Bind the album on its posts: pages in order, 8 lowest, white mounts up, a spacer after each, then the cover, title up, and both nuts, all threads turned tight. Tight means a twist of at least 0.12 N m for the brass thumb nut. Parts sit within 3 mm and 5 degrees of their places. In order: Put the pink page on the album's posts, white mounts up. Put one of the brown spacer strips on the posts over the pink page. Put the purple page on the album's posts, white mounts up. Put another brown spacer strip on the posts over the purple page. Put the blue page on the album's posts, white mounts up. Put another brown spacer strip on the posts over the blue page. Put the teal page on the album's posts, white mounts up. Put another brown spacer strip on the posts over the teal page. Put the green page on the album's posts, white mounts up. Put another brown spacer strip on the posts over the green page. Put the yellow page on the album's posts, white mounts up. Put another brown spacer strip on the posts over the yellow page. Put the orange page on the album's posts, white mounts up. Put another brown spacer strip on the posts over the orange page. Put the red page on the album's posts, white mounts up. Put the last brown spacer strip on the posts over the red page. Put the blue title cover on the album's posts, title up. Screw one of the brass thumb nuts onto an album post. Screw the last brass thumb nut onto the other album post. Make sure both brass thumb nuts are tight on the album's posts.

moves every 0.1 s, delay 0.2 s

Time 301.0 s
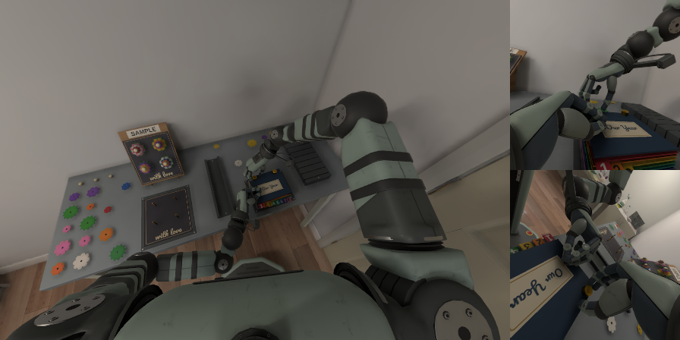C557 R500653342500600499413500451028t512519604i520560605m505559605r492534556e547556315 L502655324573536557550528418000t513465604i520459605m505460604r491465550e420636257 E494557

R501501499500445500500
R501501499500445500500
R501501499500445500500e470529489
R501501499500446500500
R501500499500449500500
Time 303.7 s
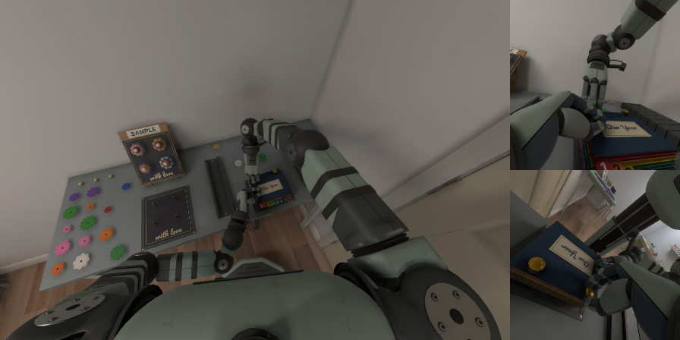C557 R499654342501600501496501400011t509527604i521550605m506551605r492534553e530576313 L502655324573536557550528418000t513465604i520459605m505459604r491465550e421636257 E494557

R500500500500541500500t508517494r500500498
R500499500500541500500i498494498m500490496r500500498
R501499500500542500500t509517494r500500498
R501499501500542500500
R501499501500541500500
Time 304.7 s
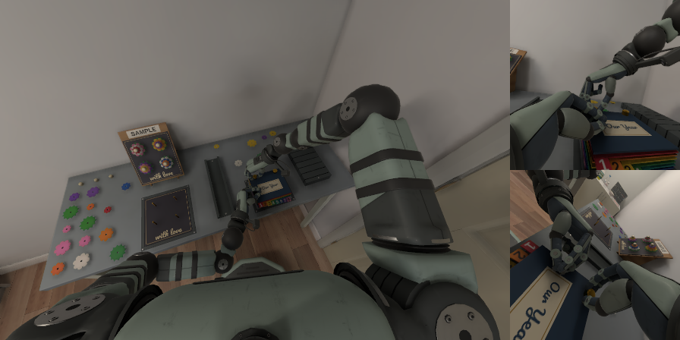C557 R499655342501600499400500497008t514528604i519546604m506552605r492535548e550551314 L502655325573536558550528418000t513465604i520458605m506457606r491465550e420636257 E494557

hold
Ri499494498
Rm499492497
hold
R501499501t496502499i500499499m499496498r500500502 L499506498
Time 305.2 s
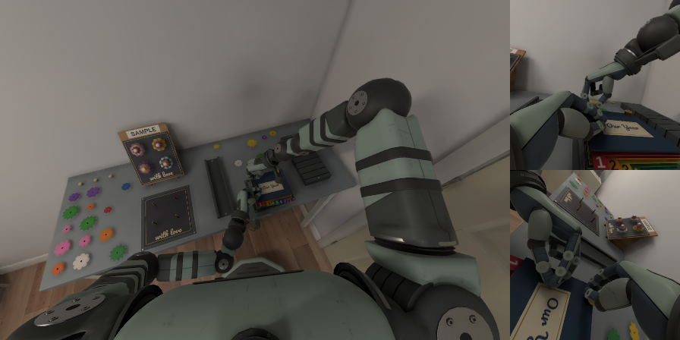C558 R499655341500600499402501519000t518537601i519546604m505548605r492536547e551549313 L502655324573536557550528418000t512464603i520459605m506455606r491465550e421636257 E494557

R501498501t495491502i500507501m500505500r500499504
R502496501t495483503i501513501m500511500r500499504 L499507498
R502495502t495482503m500511500r500499505
R502496503t495483502r500499505
R501497502t497491501m500503501 L499507499
R502497502t499498500
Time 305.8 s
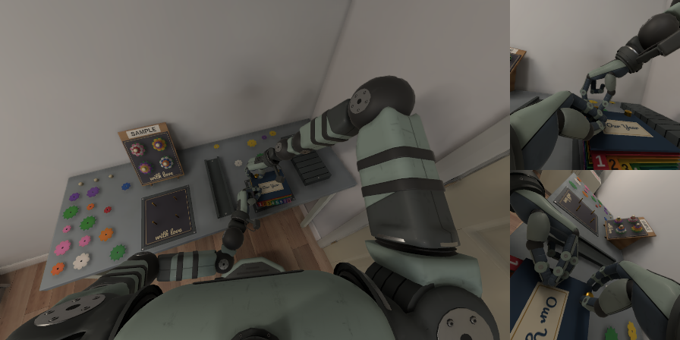C557 R499653342501600499402501519023t514522604i520557605m505558605r492534553e551548313 L502655325573536558550529418000t512464603i520459605m506455607r491465550e421637257 E494557

R503498502500498500500t500502500m500499500
R502499502500488500500
R501501502500476500500
R500502501500463500500
R500502500500453500500
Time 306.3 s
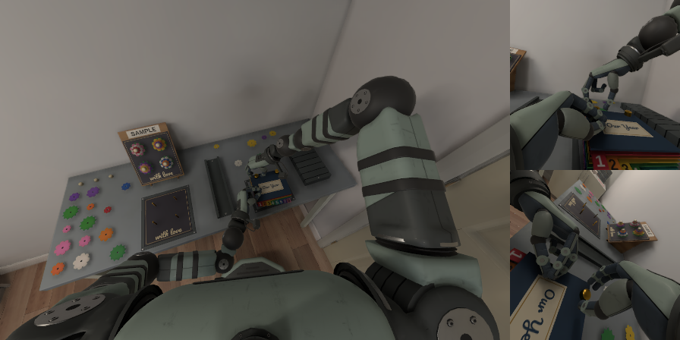C557 R500652343501600500400501508027t512519605i520559605m505559605r492534555e551548313 L502655325573536558550529418000t512464603i520459605m506455607r491465550e421637257 E494557

R500501499500449500500
R500501499500449500500
R500501498500449500500
R500501498500449500500
R501501499500450500500
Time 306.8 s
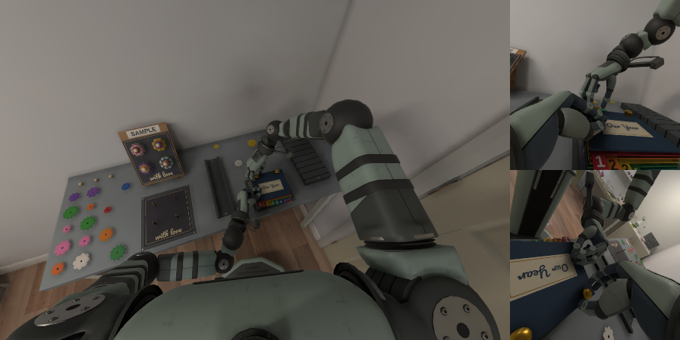C557 R500653343501600501429501430027t512519605i520559605m505559605r492534555e543560315 L502655325573536558550529418000t512464603i520459605m506455606r491465550e421637257 E494557

R501501500500450500500e474535494
R501502499500448500500
R500501499500449500500
R500501499500458500500
R501501499500470500500
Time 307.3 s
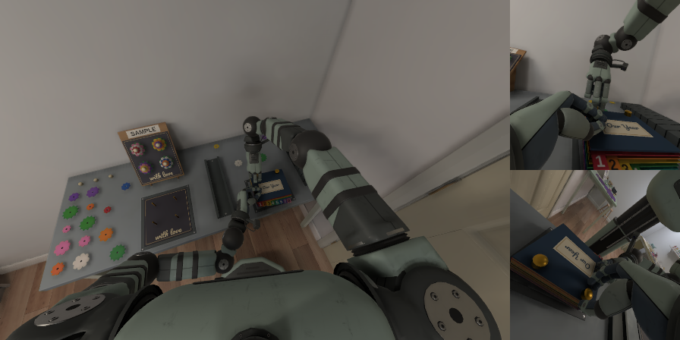C558 R501654343500600501514501401027t512519605i520559605m505559605r492534555e530578313 L502655324573536558550529418000t512464603i520459605m506455606r491465550e421637257 E494557

R501500499500484500500
hold
hold
hold
R501500500t500504500i500498501m500497500
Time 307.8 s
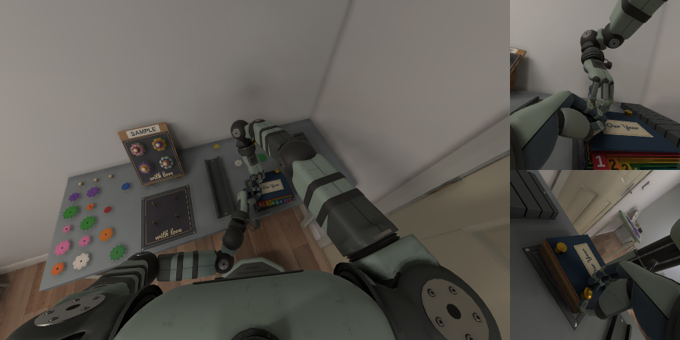C557 R500654343500600501549501413027t512519605i520559605m505559605r492534555e523583310 L502655324573536558550529418000t512464603i520459605m506455606r491465550e421637257 E494557

R501501500t500506500i500496501m500495500
R501501500
R501501500t500505500i500493500m500495500
Rt500501500i500493500m500495500
R501501500i500492499m500495500
R501501500500501500500t500500499i499492499m500495500
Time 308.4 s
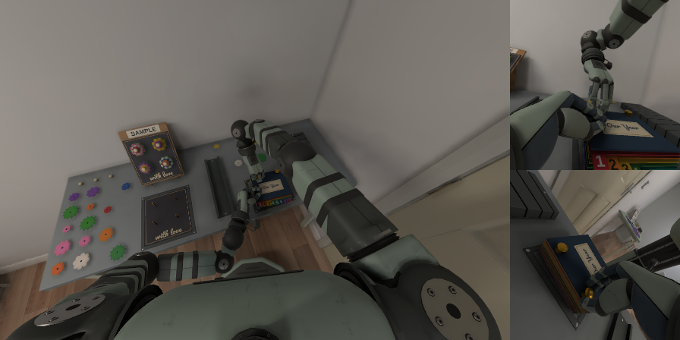C557 R501654344500600501549501413018t512524605i520555606m505554605r492534555e523583310 L502655325573536558550529418000t512464603i520459605m506455607r491465550e421637257 E494557

R501501500500504500500i499493500m501500500
R500501500500515500500t501507499i499497499m500498499
R500501501500528500500t502517495i498494496m500493496r500500498
R500502501500540500500t503525491i497490494m499488494
R500501500500545500500t504526489i497488494m499487493r500500497
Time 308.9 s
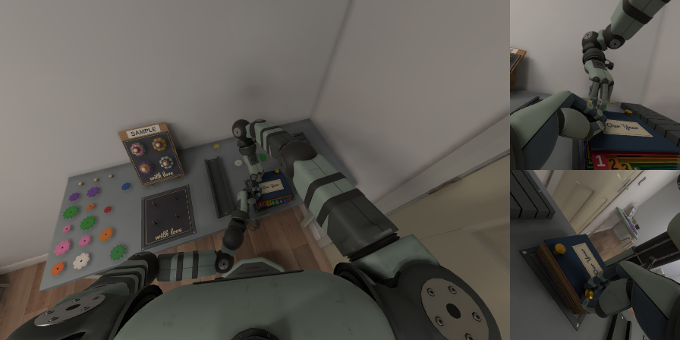C557 R501654344500600500541500409013t512524604i520548607m506551606r492534555e524583311 L502655325573536558550529418000t512464603i520459605m506455607r491465550e421637258 E494557

R500500499500538500500t506524491
R499500500500528500500i498491496m499487494r500500498
R498500500501516500500t509524490i499493497r500500498
Ri499494498r500500498
hold
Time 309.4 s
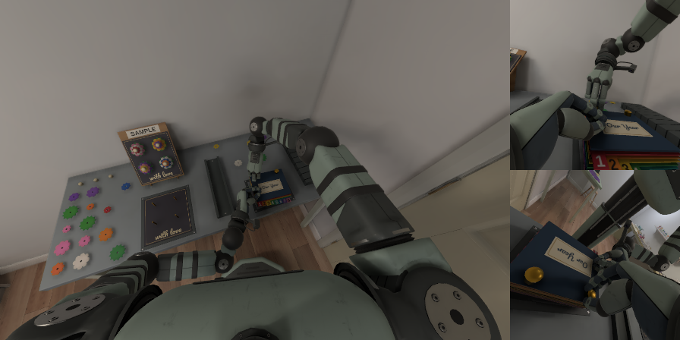C557 R501655343501600500478500402008t508527604i519544604m506552605r492534552e534576315 L502655325573536558550529418000t512464603i520459605m506455606r491465550e420636257 E494557

Rt510524490r500500498
Rt507518494i499496498m499489496
Rt501506499i500499500m500496499r500501500
Rt499499500i500501500m500499500r500500501
Rt499499500m500501500
R498500500500500500500t499499499i500500499
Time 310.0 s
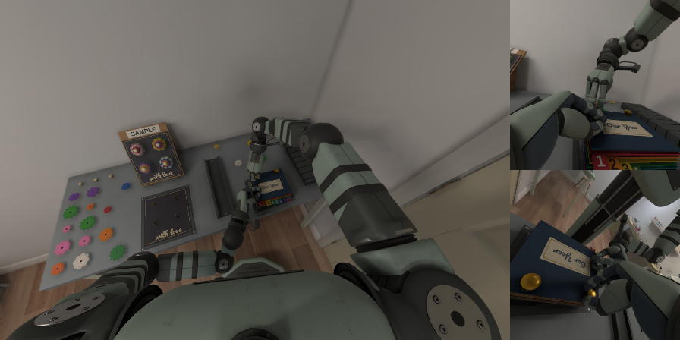C557 R501654344501600500473500404009t510527604i520545605m506553605r492534549e535574315 L502655325573536558550529418000t512464603i520459605m506455607r491465550e421637257 E494557

Ri500501499m500501500
Rt500498500i500503500m500503500
Rt501494500i501510500m500508500r500500502
Rt503493500i499514500m499510500r500500503
Rt503496500i499514500m499509500r500500504
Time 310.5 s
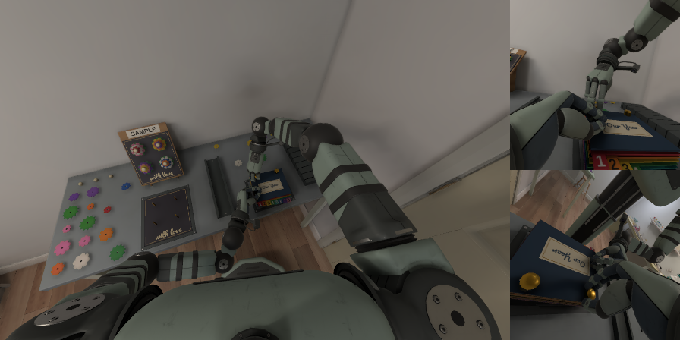C557 R501655344501600500472500404015t509524604i520548604m506555605r492534550e535574315 L502655325573536558550529418000t512464603i520459605m506455606r491465550e421637257 E494557

Ri499506501m499506501
Ri500500501r500500502
hold
Rt501500501m500501501
Rm500500501r500500501
hold
Rm500499500
hold
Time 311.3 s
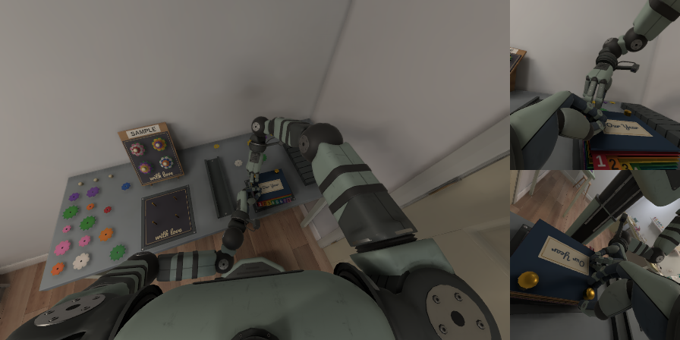C557 R501654344500600500473500404030t513519605i520559605m505564605r492534555e535574315 L502655325573536558550529418000t512464603i520459605m506455607r491465550e421637257 E494557

Rm500498500
hold
R500500500m501498500
Rm501498500
R499500500500499500500m501498500 L500506499
R499499500500491500500m500498500 L500505499
R500499499500480500500 L500504499
R500499499501467500500 L500503498
R500500498501458500500 L500502498
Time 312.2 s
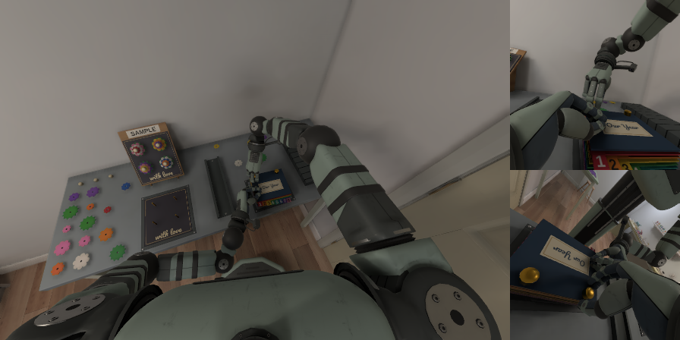C558 R500654344500600500481500402029t513519605i520559605m506561605r492534556e534575314 L502655325573536558550529418000t512464603i520459605m506455606r491465550e421636257 E494557

R500500498500461500500m500499500
R501499498500472500500
R501499498500486500500m500499500
R501500498500495500500
hold
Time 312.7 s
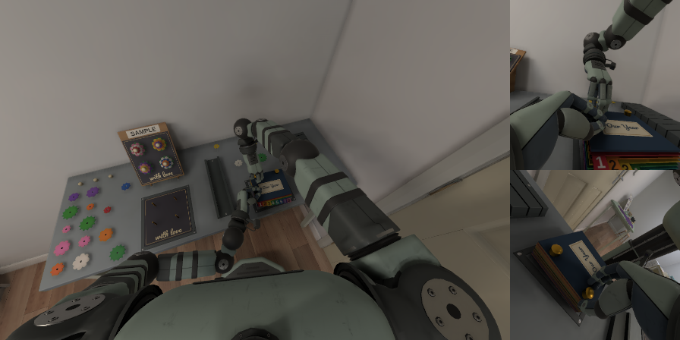C558 R500654343500600501539501408028t513519605i520559605m506560605r492534556e525583310 L502655324573537557550528418000t512464603i520459605m506455606r491465550e421636257 E494557

hold
hold
hold
R501499498
hold
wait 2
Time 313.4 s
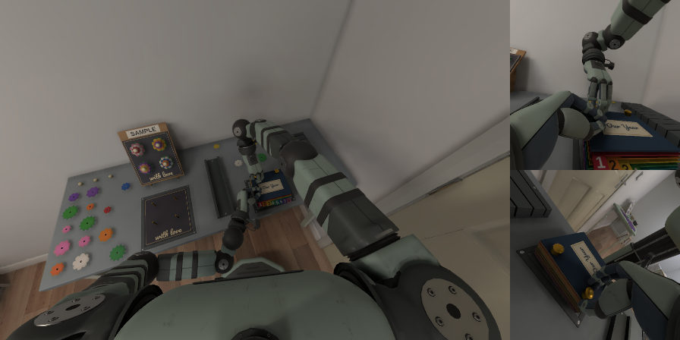C558 R500654343500600501541500409028t513519605i520559605m505559605r492534556e524583310 L502655324573537557550528418000t512464603i520459605m506455606r491465550e421636257 E494557

Rt500505500i500497500m500497500
Rt500506500i500495500m500495500
Rt500506500m500495500
R500499498500499501500t500505500i500495500m500495500
Rt500505500i500495500m500495500
Rt500500499i500495500m500495500
Ri500495500m500495500
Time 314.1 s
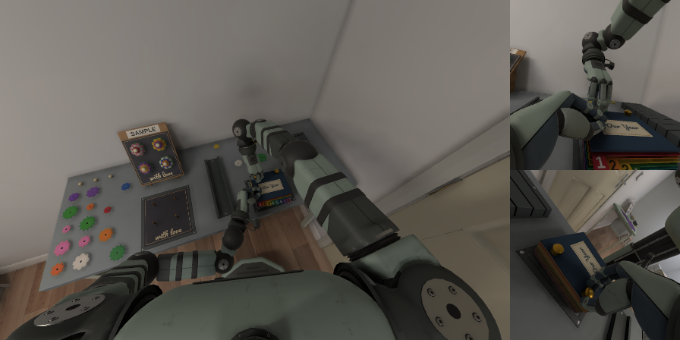C558 R500654343500600500541500409017t513525605i520554605m505554605r492534556e524583310 L502655324573537557550528418000t512464603i520459605m506455606r491465550e421636257 E494557

Rt500510497i499497499m500497498
R501500499500502500500t502525492i498492497m499492496r500500498
R501500499500506500500t504536483i497486493m499487492
R501500499500515500500t505536481i497483492m499484491r500500497
R501499499500525500500
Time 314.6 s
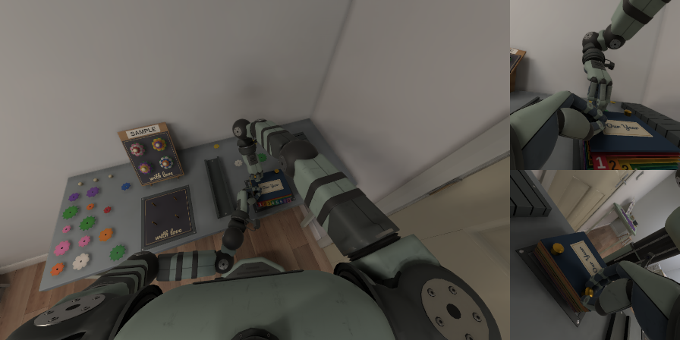C558 R500654343500600500540500408011t513527604i520551605m505550605r492534555e524583310 L502655324573537557550528418000t512464603i520459605m506456606r491465550e421636257 E494557

R500499499500532500500r500500498
R500499499501534500500m500483491r500500498
R500499499501530500500t510534481r500500498
R500498500500523500500
R499498500500513500500t514534482i498486494r500500498
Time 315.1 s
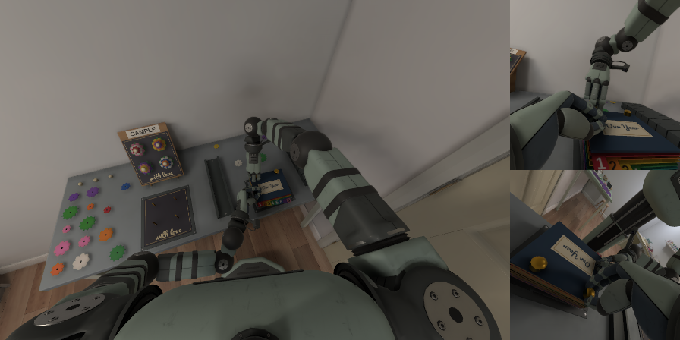C558 R500655343500600501492501400008t506529604i519549604m503550604r492534551e531578313 L502655324573537558550528418000t512464603i520459605m506456606r491465550e421636257 E494557

hold
hold
Rt515532482i495485493r500501498
hold
hold
R501499498500504500500
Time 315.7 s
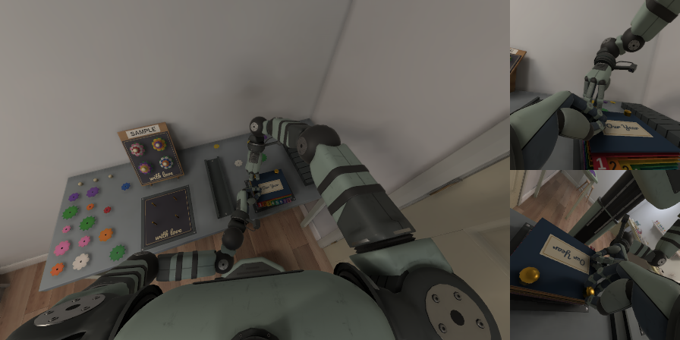C558 R500654343500600500476500403005t507531603i522548604m502548604r492534549e534575314 L502655324573537557550528418000t512464603i520459605m506456606r491465550e421636257 E494557

R501499499500509500500t516532482i496483492r499501499
R501499499501515500500
R500499499501518500500
R500499499500517500500
R500499499500513500500
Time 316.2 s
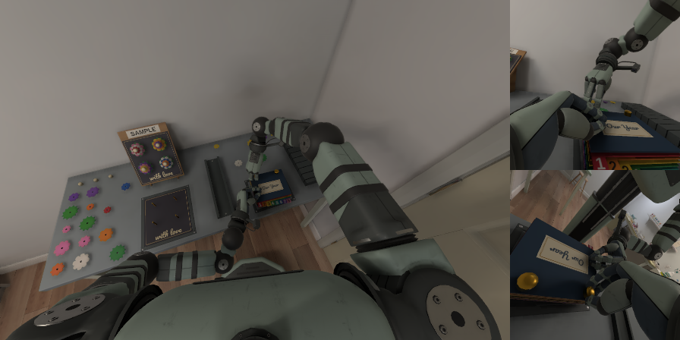C558 R500654343501600500466501406006t506531603i519551605m502549605r491536547e536573314 L502655324573537558550528418000t512464603i520459605m506456606r491465550e421636257 E494557

Rt518533481
hold
R499499499500501501500
hold
hold
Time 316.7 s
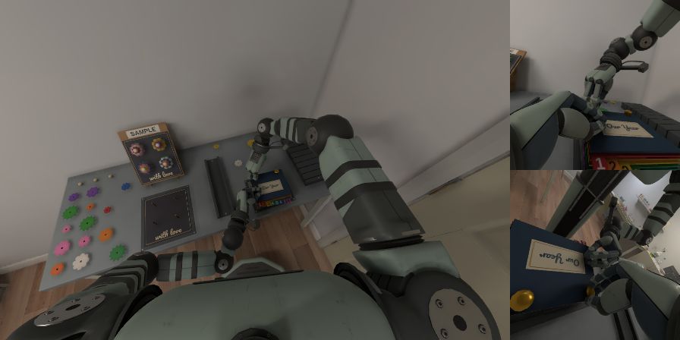C558 R500654343501600500450501413007t506530603i518551605m502549605r491536547e538569315 L502655324573537558550528418000t512464603i520459605m505456606r491465550e421636257 E494557

R500499499501512500500
R500499499501525500500t518532482m503485491
R500499499500537500500
R500499500500546500500t511531483i499483493m503486492
R500498502500551500500t495522488i500487495m504488494
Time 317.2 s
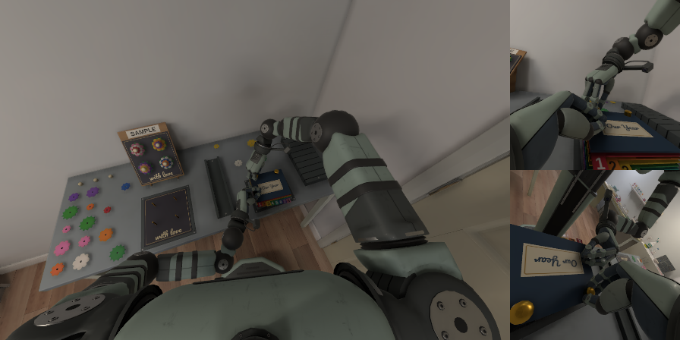C558 R501655343501600500437501423007t513530604i518550605m501549605r491536547e541565315 L502655324573537558550528418000t512464603i520459605m506456606r491465550e421636257 E494557

R502497504501551499500t492506497i501492496
R502498504501543499500t491507497i500491496m503490495
R504498503501532499500m502489494
R505499502500518500500t491509495m502488494
R505499501500507500500i499491496
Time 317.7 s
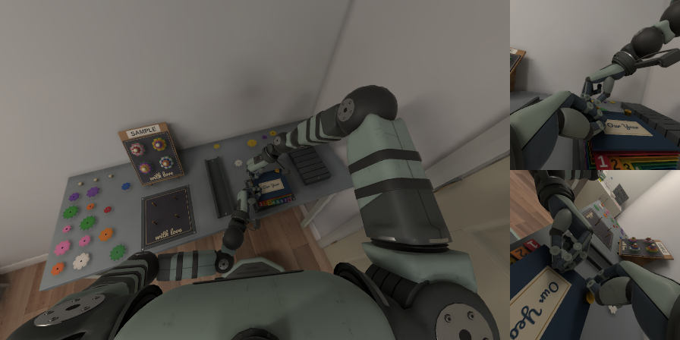C558 R500655343501600500400501494000t526550595i518543602m502546603r491536547e549552314 L502655324573537557550528418000t512464603i520459605m506456606r491465550e421636257 E494557

R505500501i498490496
Rt490507496i499492496m502489494r500501499
Rt489500501i499496499m503493497r500501498
Rt489492504i501500500m503497498
Rt488485506i500504502m503500500r500501499
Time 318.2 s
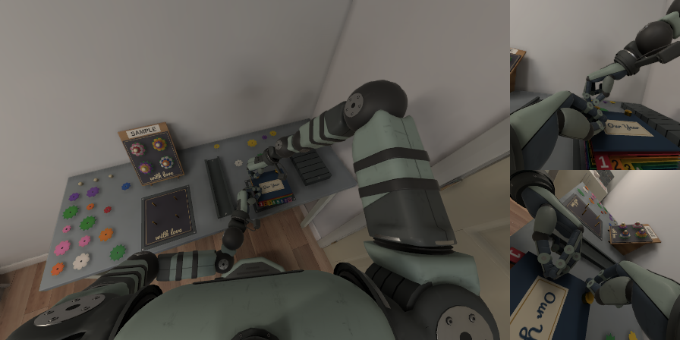C558 R500654343500600499400500509000t526550596i518543603m501545604r491536546e551550313 L502655324573537557550528418000t512464603i520459605m506456606r491465550e421636257 E494557

R501500499500500500500t488485506i500504502m501500500r500500501 L501500499500500500500
Rt489486505i500504502r500499503
Rm500498499r500499504
Rt490488504i500505502r500499504 L501500499
hold
